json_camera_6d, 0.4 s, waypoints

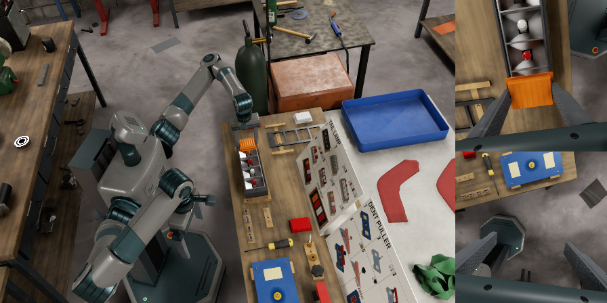R -107 258 1258, 10 66 75, -26 74 -62, 128. L 92 -42 1934, 11 65 75, -99 16 0, 75. Base. Camera 1541, -11 -66 -75
{"right": {"position": [-0.107, 0.258, 1.258], "rotation": [0.959, 0.132, -0.251, -0.264, 0.741, -0.618], "gripper": 0.128}, "left": {"position": [0.092, -0.042, 1.934], "rotation": [0.124, 0.741, -0.660, -0.986, 0.165, 0.000], "gripper": 0.075}, "base": [0.000, 0.000, 0.000]}

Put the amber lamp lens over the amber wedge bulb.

{"right": {"position": [-0.108, 0.256, 1.259], "rotation": [0.959, 0.133, -0.250, -0.264, 0.741, -0.618], "gripper": 0.128}, "left": {"position": [0.093, -0.035, 1.940], "rotation": [0.123, 0.733, -0.669, -0.986, 0.165, -0.001], "gripper": 0.065}, "base": [0.000, 0.000, -0.001]}
